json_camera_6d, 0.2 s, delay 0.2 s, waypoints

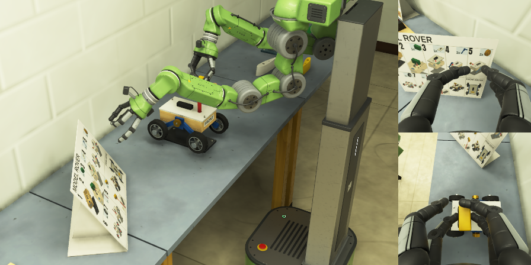R -5 -211 2202, -29 96 3, -88 -28 39, 19, tips 18 -37 147, 18 -2 139, -18 18 149, -18 -18 149. L -287 -20 1953, -75 63 22, -19 -52 84, 19, tips 18 38 146, 18 2 139, -18 -61 146, -18 61 147. Base. Camera 1293, 0 -85 -53
{"right": {"position": [-0.005, -0.211, 2.202], "rotation": [-0.382, -0.086, -0.920, -0.878, -0.277, 0.390], "gripper": 0.019, "thumb": [0.018, -0.037, 0.147], "index": [0.018, -0.002, 0.139], "middle": [-0.018, 0.018, 0.149], "ring": [-0.018, -0.018, 0.149]}, "left": {"position": [-0.287, -0.020, 1.953], "rotation": [-0.638, -0.581, -0.505, -0.192, -0.515, 0.835], "gripper": 0.019, "thumb": [0.018, 0.038, 0.146], "index": [0.018, 0.002, 0.139], "middle": [-0.018, -0.061, 0.146], "ring": [-0.018, 0.061, 0.147]}, "base": [0.000, 0.000, 0.000]}

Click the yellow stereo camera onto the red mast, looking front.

{"right": {"position": [-0.005, -0.205, 2.203], "rotation": [-0.416, -0.113, -0.902, -0.861, -0.269, 0.431], "gripper": 0.018, "thumb": [0.018, -0.038, 0.147], "index": [0.018, -0.003, 0.139], "middle": [-0.018, 0.004, 0.145], "ring": [-0.018, -0.004, 0.145]}, "left": {"position": [-0.288, -0.019, 1.953], "rotation": [-0.638, -0.581, -0.505, -0.192, -0.515, 0.835], "gripper": 0.020, "thumb": [0.018, 0.038, 0.146], "index": [0.018, 0.002, 0.139], "middle": [-0.018, -0.061, 0.147], "ring": [-0.018, 0.061, 0.147]}, "base": [0.000, 0.000, 0.000]}
